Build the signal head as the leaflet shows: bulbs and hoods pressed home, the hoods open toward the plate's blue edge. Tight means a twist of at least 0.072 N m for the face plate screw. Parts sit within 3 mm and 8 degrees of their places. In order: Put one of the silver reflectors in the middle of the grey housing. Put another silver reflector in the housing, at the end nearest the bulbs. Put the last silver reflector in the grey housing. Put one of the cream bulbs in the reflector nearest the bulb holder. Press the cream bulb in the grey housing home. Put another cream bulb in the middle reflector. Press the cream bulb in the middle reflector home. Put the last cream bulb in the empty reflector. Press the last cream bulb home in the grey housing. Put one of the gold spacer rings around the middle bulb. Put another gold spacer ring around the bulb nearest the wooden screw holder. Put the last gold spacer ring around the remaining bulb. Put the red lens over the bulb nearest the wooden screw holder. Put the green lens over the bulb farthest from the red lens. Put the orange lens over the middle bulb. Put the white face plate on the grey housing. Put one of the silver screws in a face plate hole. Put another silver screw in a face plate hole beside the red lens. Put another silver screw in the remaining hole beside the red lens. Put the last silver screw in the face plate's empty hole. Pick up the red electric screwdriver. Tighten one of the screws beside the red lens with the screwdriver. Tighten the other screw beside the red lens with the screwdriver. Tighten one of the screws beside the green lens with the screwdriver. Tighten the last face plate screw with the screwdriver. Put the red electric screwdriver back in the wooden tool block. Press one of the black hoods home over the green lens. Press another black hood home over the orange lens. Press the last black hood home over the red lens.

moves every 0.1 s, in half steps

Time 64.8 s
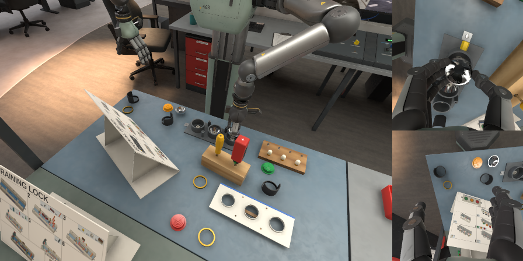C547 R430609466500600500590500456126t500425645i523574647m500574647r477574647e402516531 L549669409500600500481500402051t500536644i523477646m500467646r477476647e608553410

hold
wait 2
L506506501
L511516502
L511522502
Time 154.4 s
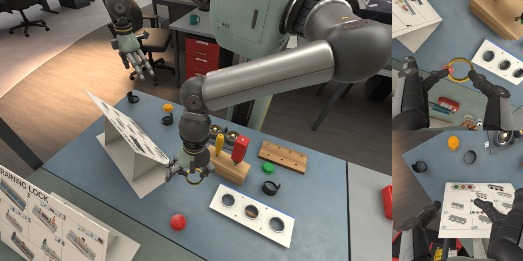C547 R437609438500600500572500431065t500458645i523602629m500540647r477602629e429518508 L502640336501600505599500489037t500530644i523414642m500475645r477421645e569536334

L493480611503532501500e474484512
L497494615504534500500
L504510618503534498500
L510520620503534498500
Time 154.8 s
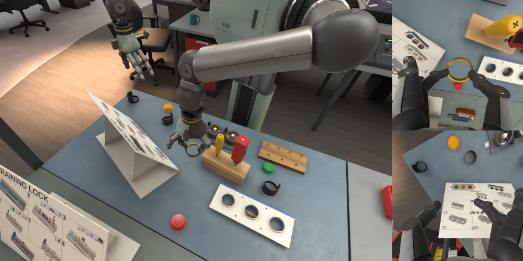C547 R437609438500600500572500431065t500458645i523602629m500540647r477602629e429518508 L501638358502600506595500468037t500530644i523414642m500475645r477423645e562535336

L511528621504534500500
L512534620504534500500
L514534619504532500500e437522531
L515534616503532498500
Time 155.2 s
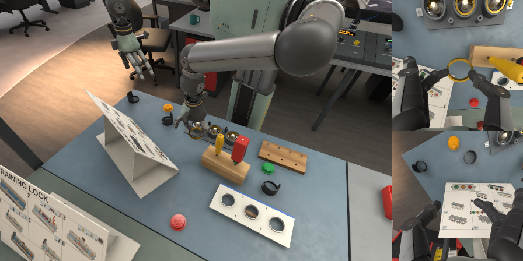C547 R437609438500600500572500431065t500458645i523602629m500540647r477602629e429518508 L503646388506600508581500442037t500530644i523414642m500475645r477423645e550539342

L516536618502532499500
L514540619503528501500
L514544615503526501500
L514548607500524500500e427544568
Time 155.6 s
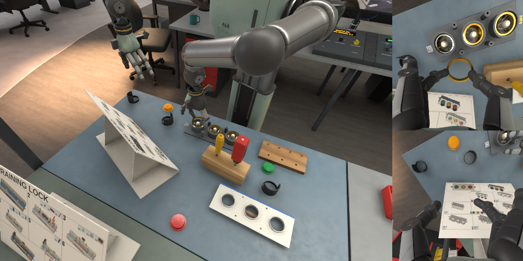C547 R437609438500600500572500431065t500458645i523602629m500540647r477602629e429518508 L506654411508599508568500427037t500530644i523414642m500475645r477423645e533548354

L513552587500520500500e439544565
L510556565501514502500e459546552
L506552536501508502500
L503540512501504502500
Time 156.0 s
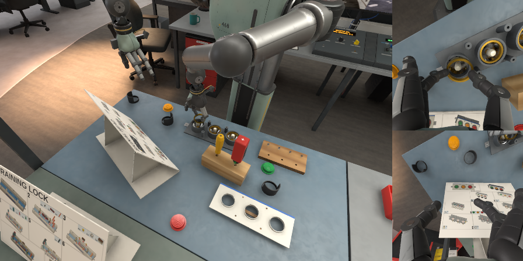C547 R437609438500600500572500431065t500458645i523602629m500540647r477602629e429518508 L507667429509599506557500418037t500530644i523414642m500475645r477423645e523557365

L506522501
hold
L503498501
hold
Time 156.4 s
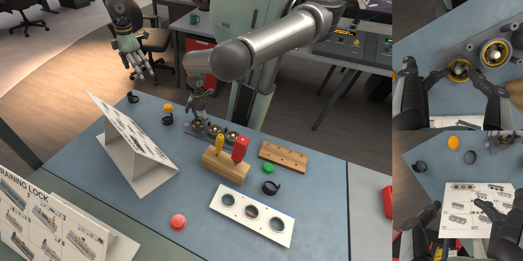C547 R437609438500600500572500431065t500458645i523602629m500540647r477602629e429518508 L508670429509599506556500417037t500530644i523414642m500475645r477423645e523560366

hold
hold
hold
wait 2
L497506499
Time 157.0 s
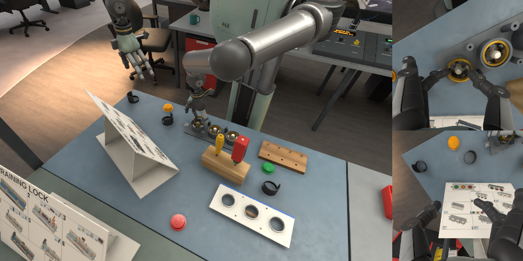C547 R437609438500600500572500431065t500458645i523602629m500540647r477602629e429518508 L508670429509599506556500417037t500530644i523414642m500475645r477423645e523560366

L493512497
L496510498
L499508498
L501506497
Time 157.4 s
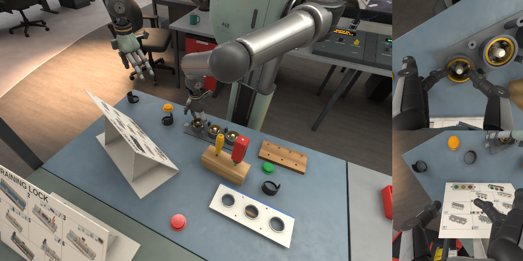C547 R437609438500600500572500431065t500458645i523602629m500540647r477602629e429518508 L506672428509599506556500417037t500530644i523414642m500475645r477423645e523561366

L498502497
L498502497
L499502498
L502504499
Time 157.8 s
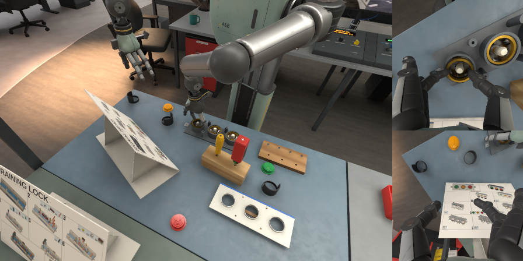C547 R437609438500600500572500431065t500458645i523602629m500540647r477602629e429518508 L506673428509599506556500417037t500530644i523414642m500475645r477423645e523562366

L502504499
hold
L502500499
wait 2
L502500499i500497498m500545473r500499500
Lt500476492i500496497m500534484r500493497
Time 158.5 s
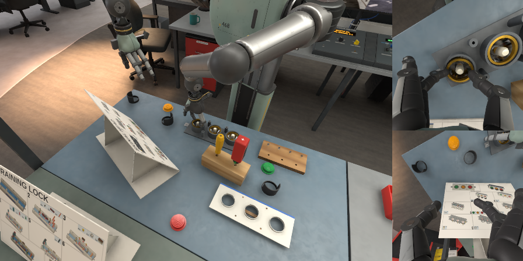C547 R437609438500600500572500431065t500458645i523602629m500540647r477602629e429518508 L506674428509599506556500417037t500530644i523413642m500475645r477423645e523562366

Lt500496499i500489492m500508497r500486492
Lt500510501m500487501r500480487
Lt500513502i500485488m500484502r500483488
L502496499t500515502m500482502r500487490
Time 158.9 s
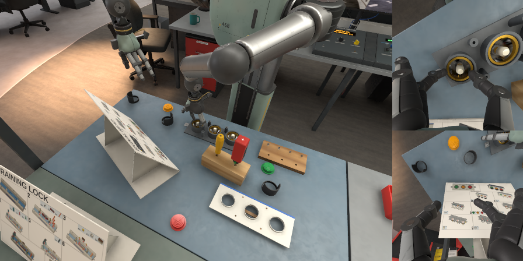C547 R437609438500600500572500431065t500458645i523602629m500540647r477602629e429518508 L505674428509599506557500418041t500531644i523406636m500472645r477407637e523562367

L505490497497500502500t500515501i500493494m500490501
L507480496496500505500t500516501m500497500
L506462501495500510500t500504500m500501500
L506452501491500513500t500498500
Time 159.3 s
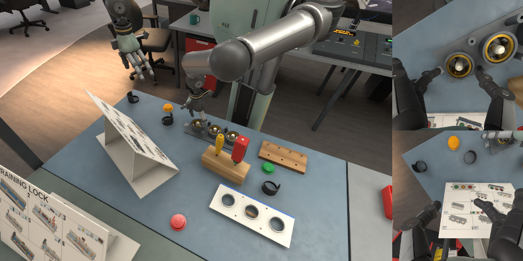C547 R437609438500600500572500431065t500458645i523602629m500540647r477602629e429518508 L506671427506600504557500418069t500545645i523398630m500459647r477398630e523559366

L504454502494502509500
L504464502e497466502
L503480501498500501500e497478502
Le500498500
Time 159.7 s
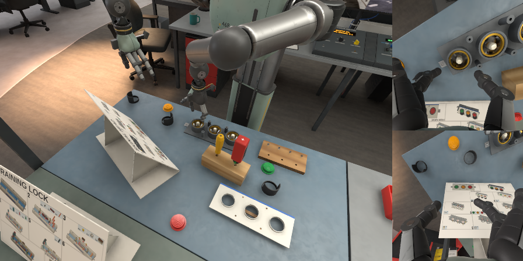C547 R437609438500600500572500431065t500458645i523602629m500540647r477602629e429518508 L506662428500600501556500417065t500543645i523397629m500460647r477398629e522553367

hold
hold
hold
L503498501
hold
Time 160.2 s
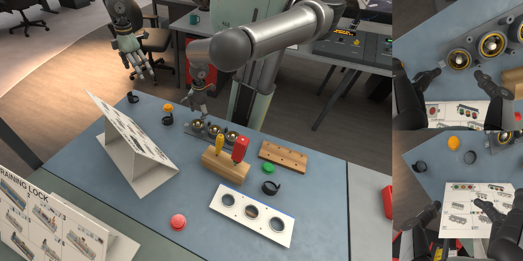C547 R437609438500600500572500431065t500458645i523602629m500540647r477602629e429517508 L506662428500600500556500417065t500542645i523397629m500460647r477398629e522553367

Lt500504501i500504503m500495501r500503503
Lt500516503i500513510m500484502r500512510
Lt500523502i500520513m500478501r500522514
Lt500526500i500524514m500472499r500525515
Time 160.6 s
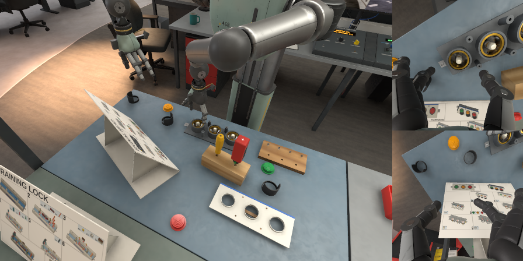C547 R437609438500600500572500431065t500458645i523602629m500540647r477602629e429517508 L506662427500600500556500417090t500554648i523408637m500446649r477407637e522553367

L503498501m500480498
Lt500513497m500488498r500509504
Lt500507498
hold
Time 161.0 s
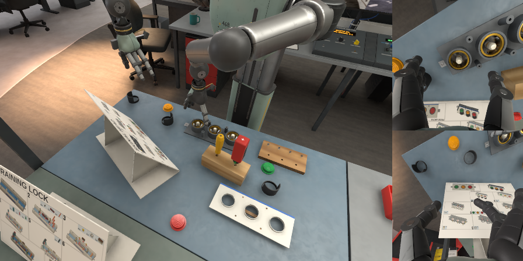C547 R437609438500600500572500431065t500458645i523602629m500540647r477602629e429517508 L506662428500600500556500417126t500573646i523425647m500427647r477426647e522553367

L502498496t500501499i500503500m500501500r500502500
L500492481t500496500i500506500m500505500r500506500
L498482459t500492500i500509500m500508500r500509500
L494472431t500490500i500510500m500510500r500510500
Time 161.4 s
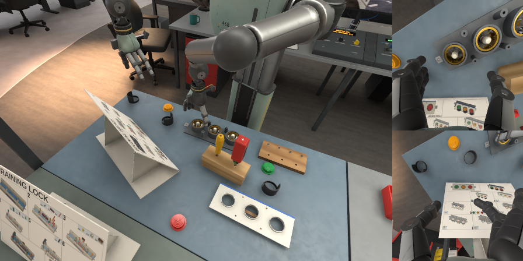C547 R437609438500600500572500431065t500458645i523602629m500540647r477602629e429517508 L505659421500600501556500417118t500569646i523433647m500433647r477433647e525551363

L489466408t500490499i500510499m500510499r500510499
L488460392t500492499i500510499m500510499r500510499e565452438
L486458385t500494500i500510500m500510500r500511500e568448443
L486460381t500494500i500511500m500510500r500511500e567456453
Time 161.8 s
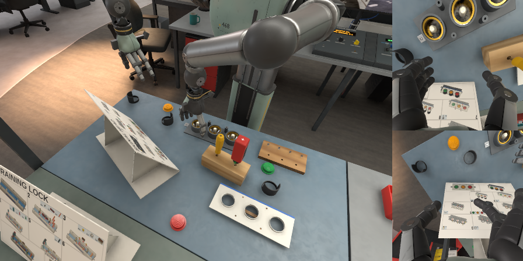C547 R437609438500600500572500431065t500458645i523602629m500540647r477602629e429518508 L501651397500600501556501417096t500560645i523446646m500445647r477446646e538541350

L484464378t500493500i500512500m500511500r500511500
L486474377t500492499i500512500m500511500r500512500
L486482374498500501500t500492499i500512500m500511500r500512500
L486494374t500492499i500505500m500510500r500505500e538490481
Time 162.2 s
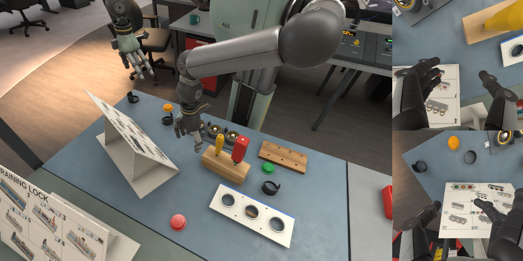C547 R437609438500600500572500431065t500458645i523602629m500540647r477602629e429518508 L498646373500600501556501417078t500553645i523458647m500457647r477458646e552536341

L486504374t500491500i500505500m500505500r500505500e525498487
L484514378t500490500i500504500m500504500r500504500e514510491
L486524377t500490500e502518496
L484532382t500497500i500503500m500504500r500503500e492538498
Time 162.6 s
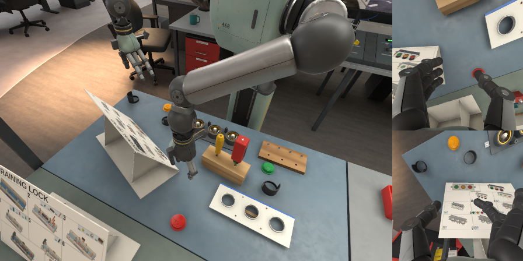C547 R437609438500600500572500431065t500458645i523602629m500540647r477602629e429518508 L493650342500600501556501417061t500542645i523464647m500463647r477463646e557537339

L485540384t500485498i500509499m500510499r500510499e486554500
L488550387t500498500i500501500m500501500r500501500e477566505
L488558392t500496500i500501500m500501500r500501500e465572515
L490562414t500502500i500496500m500496500r500496500e457574522
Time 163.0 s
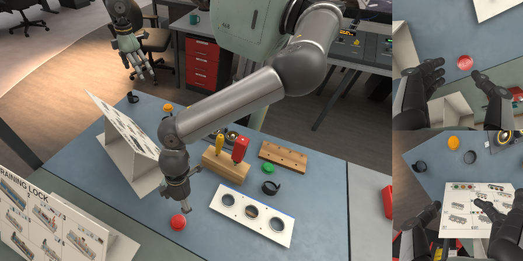C547 R437609438500600500572500431065t500458645i523602629m500540647r477602629e429518508 L490660320500600501556501417052t500536644i523467646m500467647r477467646e552550340

L492564439t500501500i500497500m500497500r500497500e457580530
L498558471
L501544494
L501522502
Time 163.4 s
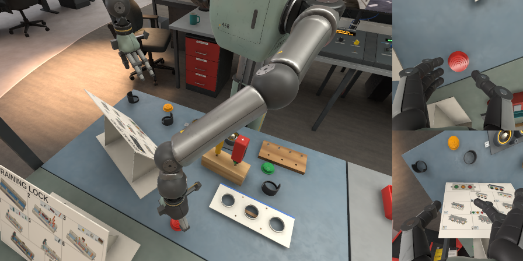C547 R437609438500600500572500431065t500458645i523602629m500540647r477602629e429518508 L489673311500600501556500417055t500537644i523464646m500464647r477465646e546563344

L503506501
hold
L504498502
hold
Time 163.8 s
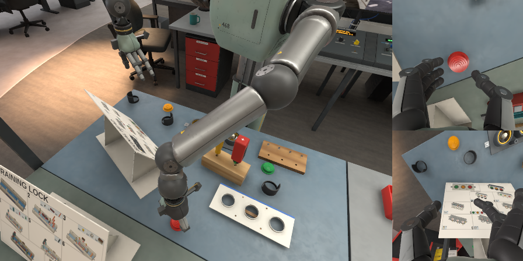C547 R437609438500600500572500431065t500458645i523602629m500540647r477602629e429518508 L489673311500600500556500417055t500537644i523464646m500464647r477464646e546563344

hold
hold
L506516501
L507536500
L507544500
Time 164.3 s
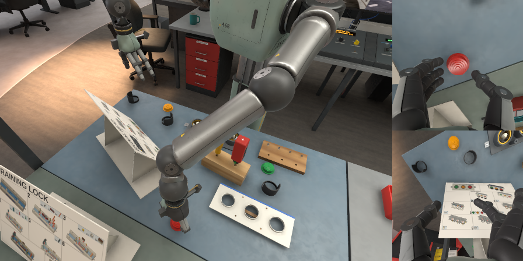C547 R437609438500600500572500431065t500458645i523602629m500540647r477602629e429518508 L489676311500600500556500417055t500537644i523464646m500464647r477464646e545567346

L504536500500498500500
L504520502
L502504503
hold
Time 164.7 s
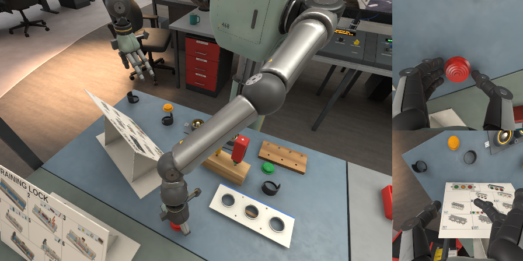C547 R437609438500600500572500431065t500458645i523602629m500540647r477602629e429518508 L489683311500600500556500417055t500537644i523464646m500464647r477464646e543571348

hold
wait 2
L506498501
hold
L506498501
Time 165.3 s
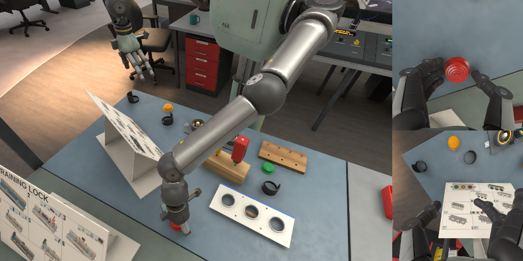C547 R437609438500600500572500431065t500458645i523602629m500540647r477602629e429518508 L490683311500600500556500417055t500537644i523464646m500464647r477464646e543571348

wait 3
Lt500497500i500503500m500503500r500503500
Lt500495500i500505500m500505500r500505500
hold
Lt500495500i500505500m500505500r500505500
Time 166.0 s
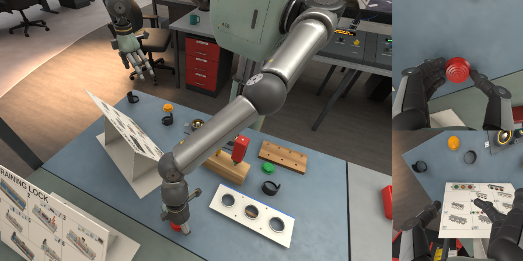C547 R437609438500600500572500431065t500458645i523602629m500540647r477602629e429518508 L490683311500600500556500417048t500534645i523468646m500468647r477468646e543571348

Lt500496500i500505500m500505500r500505500
Lt500496500m500505500
Lt500501500i500505500m500500499r500505500
Li500505500r500504500
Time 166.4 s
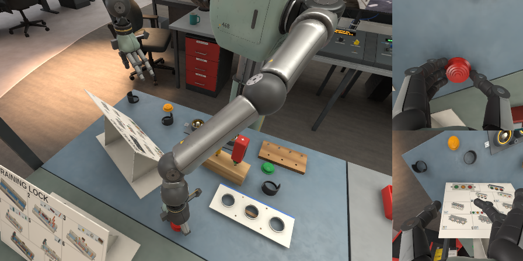C547 R437609438500600500572500431065t500458645i523602629m500540647r477602629e429518508 L490683311500600500556500417045t500532645i523473646m500469647r477474646e543571348

Lr500504500
Li500504500r500504500
Li500504500m500499500r500504500
Li500504500r500504500
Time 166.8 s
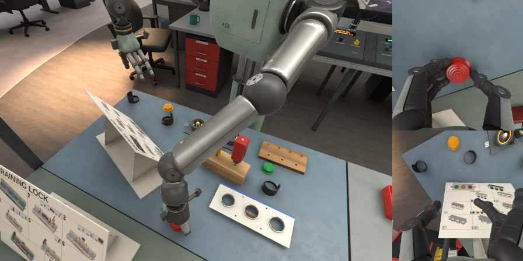C547 R437609438500600500572500431065t500458645i523602629m500540647r477602629e429518508 L490683311500600500556500417047t500533645i523478646m500469646r477478646e543571348

Li500504500r500504500
Li500504500r500504500
Li500505500r500504500
Li500499500m500499501r500504500
Li500500499r500499500
Lt500493499i500502499m500502500r500501499
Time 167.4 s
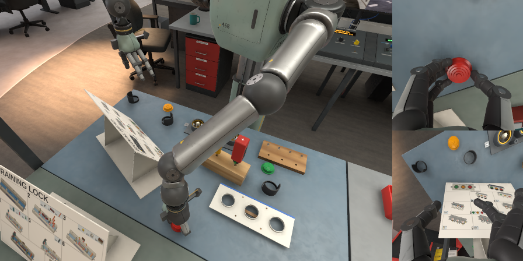C547 R437609438500600500572500431065t500458645i523602629m500540647r477602629e429518508 L490683311500600500556500417049t500534645i523481646m500468647r477482647e543571348

Lt500489498i500505499m500506499r500503499
Lt500487497i500506498m500507498r500506498
Li500507498m500505499r500507498
Lt500488498i500508498m500505500r500508498
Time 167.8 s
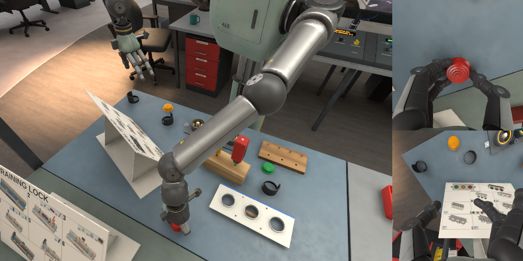C547 R437609438500600500572500431065t500458645i523602629m500540647r477602629e429518508 L490683311500600500556500417043t500531644i523481646m500470646r477482646e543571348

Li500508498m500505499
hold
Lt500488497
L504488502
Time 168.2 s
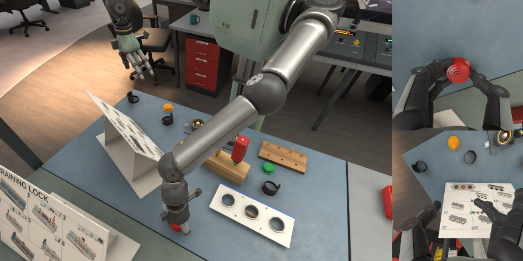C547 R437609438500600500572500431065t500458645i523602629m500540647r477602629e429518508 L490683311500600500556500417042t500531645i523482646m500471646r477483646e543571348

L504468502
L503444501
L503422501
L504410502
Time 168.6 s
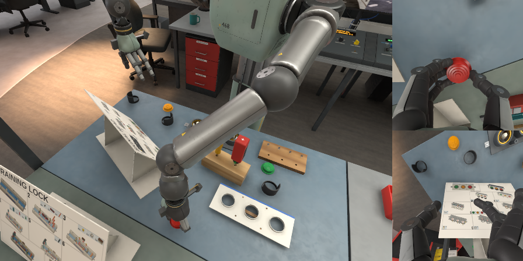C547 R437609438500600500572500431065t500458645i523602629m500540647r477602629e429518508 L490672311500600500557500418042t500531645i523482646m500471646r477483646e547562343

L506410501
L503422501
L503444501
L501466502
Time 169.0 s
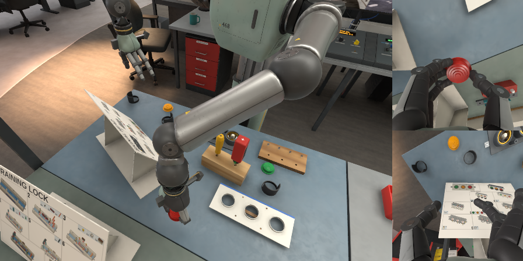C547 R437609438500600500572500431065t500458645i523602629m500540647r477602629e429518508 L490656311500600500557500418042t500531645i523482646m500471646r477483646e552552340

hold
hold
L506498501500502500500
hold
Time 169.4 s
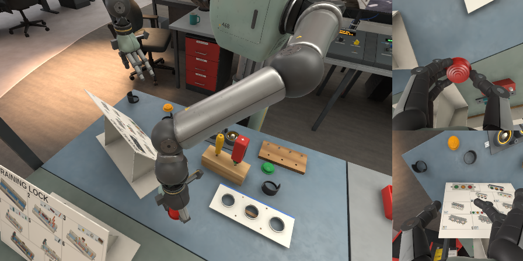C547 R437609438500600500572500431065t500458645i523602629m500540647r477602629e429518508 L490654311500600501556500417042t500531645i523482646m500471646r477483646e552551340

L503498501
B497499500
B486496500
B472491500
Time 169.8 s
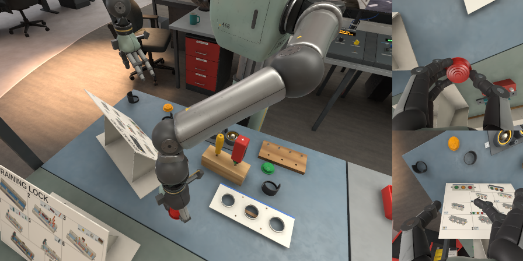C547 R437610439500600500572500431065t500458645i523602629m500540647r477602629e431518511 L491655312500600501556501417042t500531645i523482646m500471646r477483646e553551342

B459487500
B450484500
B447483500
B448484500
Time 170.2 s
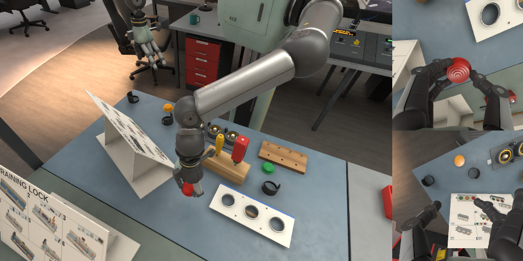C547 R448609460500600499572500431065t500458645i523602629m500540647r477602629e440518531 L501653333500600500556500417042t500531645i523482646m500471646r477483646e563550361

B455486500
B466489500
B480494500
hold
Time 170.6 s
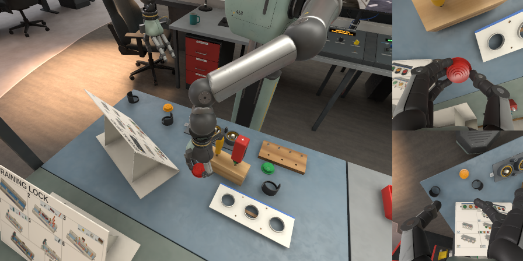C547 R455609475500600499572500431065t500458645i523602629m500540647r477602629e447518544 L508654348500600500556500417042t500531645i523482646m500471646r477483646e569551377

hold
hold
hold
hold
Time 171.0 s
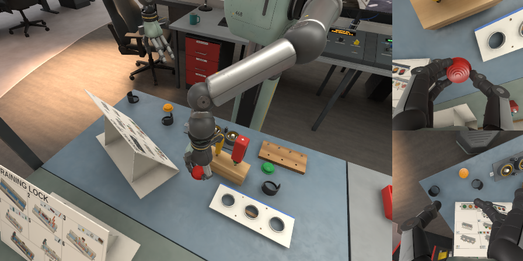C547 R454610472500600500572500431065t500458645i523602629m500540647r477602629e447518544 L507655346500600501556500417042t500531645i523482646m500471646r477483646e569551376

hold
hold
hold
hold
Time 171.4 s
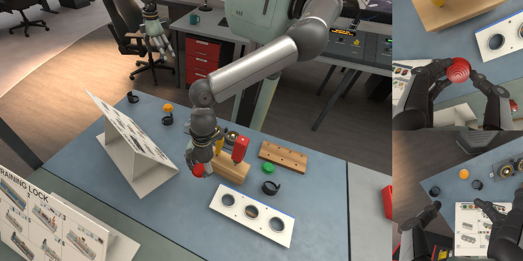C547 R455609474500600500572500431065t500458645i523602629m500540647r477602629e447518545 L508654347500600500556500417042t500531645i523482646m500471646r477483646e570551376

hold
L501488521
L501476542
L497464563
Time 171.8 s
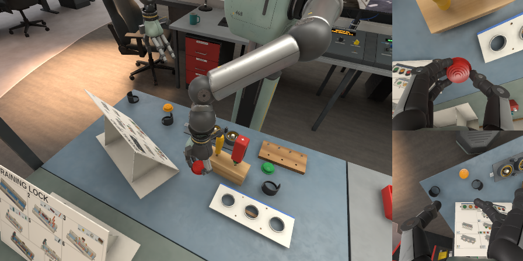C547 R455609474500600500572500431065t500458645i523602629m500540647r477602629e447518544 L507652351500600500556500417042t500531645i523482646m500471646r477483646e571549375

L495456581
L497452596
L500452604
L510456605e507468500
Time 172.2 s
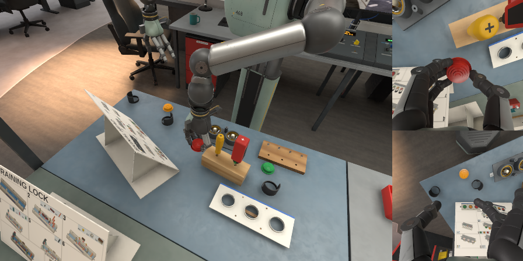C547 R455609474500600500572500431065t500458645i523602629m500540647r477602629e447518544 L506642371500600500556500417042t500531645i523482646m500471646r477483646e575543373

L520466603e500462504
L536482593e506474501
L548498583e516492495
L565516568
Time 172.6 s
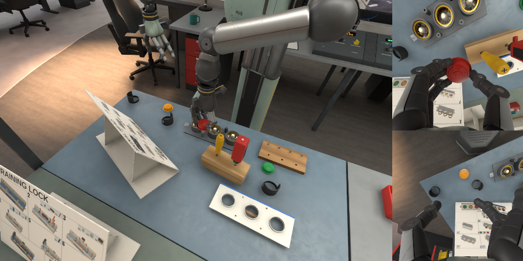C547 R455609474500600500572500431065t500458645i523602629m500540647r477602629e447518544 L513638392500600500556500417042t500531645i523482646m500471646r477483646e578537373

L576530553
L589546543
L595558534500500500500
L596566529
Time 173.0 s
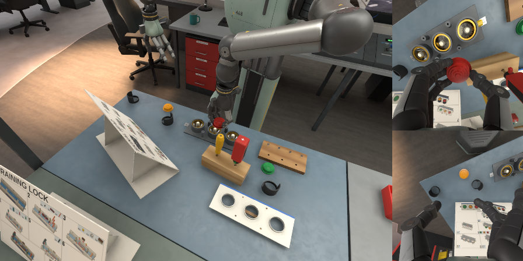C547 R455609474500600500572500431065t500458645i523602629m500540647r477602629e447518544 L532648402500600500556500417042t500531645i523482646m500471646r477483646e588544368

L591572528
L572572520
L553570516
L527558509
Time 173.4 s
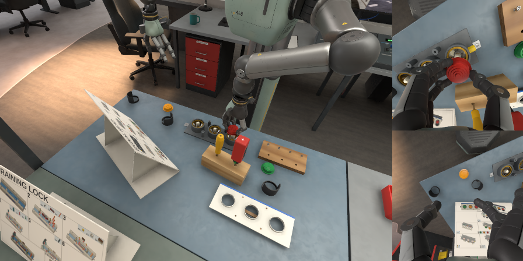C547 R455609474500600500572500431065t500458645i523602629m500540647r477602629e447518544 L547662406500600500556500417042t500531645i523482646m500471646r477483646e596555366

L509542504
L501522502
hold
hold
